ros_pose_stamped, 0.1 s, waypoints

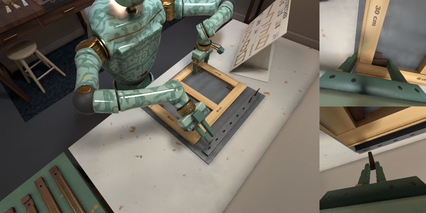R 741 -158 87, 83 2 -56, 3 100 8, 16. L 458 167 26, 1 0 -100, 0 -100 0, 82. Base. Camera 835 -448 688, -44 36 -82, 70 71 -7
right_pose: {position: {x: 0.7414, y: -0.1582, z: 0.0871}, orientation: {x: 0.032, y: 0.882, z: 0.029, w: 0.469}}
right_gripper: {position: 0.0163}
left_pose: {position: {x: 0.4578, y: 0.1674, z: 0.0262}, orientation: {x: -1.000, y: 0.000, z: -0.005, w: 0.000}}
left_gripper: {position: 0.0821}
base: {forward: 0.0000, left: 0.0000, turn_left: 0.000}

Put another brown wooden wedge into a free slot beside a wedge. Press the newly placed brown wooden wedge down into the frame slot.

right_pose: {position: {x: 0.7180, y: -0.1198, z: 0.0965}, orientation: {x: 0.163, y: 0.895, z: 0.114, w: 0.399}}
right_gripper: {position: 0.0003}
left_pose: {position: {x: 0.4582, y: 0.1669, z: 0.0260}, orientation: {x: -1.000, y: 0.000, z: -0.011, w: -0.005}}
left_gripper: {position: 0.0640}
base: {forward: 0.0002, left: 0.0000, turn_left: 0.000}
